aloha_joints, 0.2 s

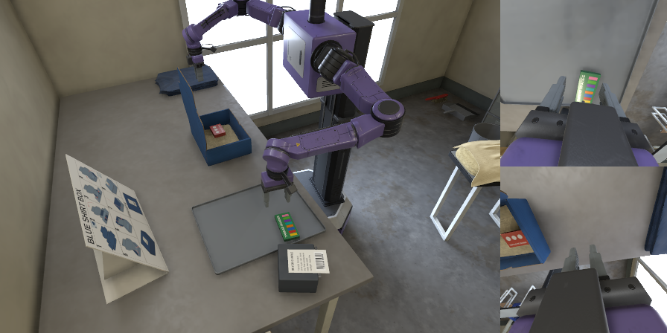R joints 110 56 63 99 -52 -95 58, 521 -287 197, 0 0 -100, 16 -99 0, 24. L joints 123 104 44 108 -72 -96 -53, 368 516 94, 0 0 -100, -100 -2 0, 66. Torso joints 758. Base. Camera 593 1207 894, -15 -73 -66, -97 24 -5
[2.153, 1.819, 0.772, 1.880, -1.265, -1.670, -0.917, 0.70, 1.924, 0.979, 1.107, 1.722, -0.905, -1.650, 1.017, 0.25, 0.758, 0.000, 0.000, 0.000]

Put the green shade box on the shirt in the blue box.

[2.152, 1.882, 0.757, 1.749, -1.310, -1.614, -1.118, 0.70, 1.924, 0.979, 1.107, 1.721, -0.905, -1.650, 1.017, 0.25, 0.758, 0.000, 0.000, 0.000]
